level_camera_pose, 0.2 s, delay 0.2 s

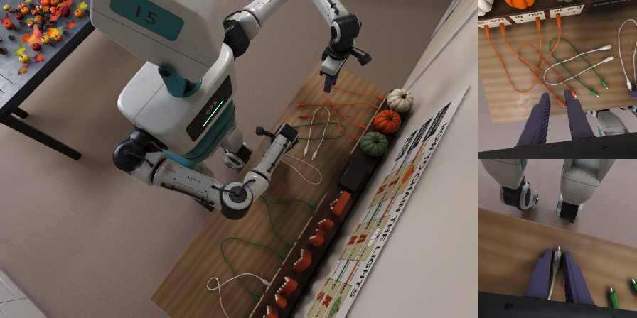R 26 1108 409, -22 97 13, 49 -1 87, 20. L 250 892 577, 5 100 -4, -57 0 -82, 26. Base. Camera 1123, -8 94 32, 100 9 0
R507777352478597513549499587020 L563723394505600496443500418026 B500500500

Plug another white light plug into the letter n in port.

R509777351478597513549499587020
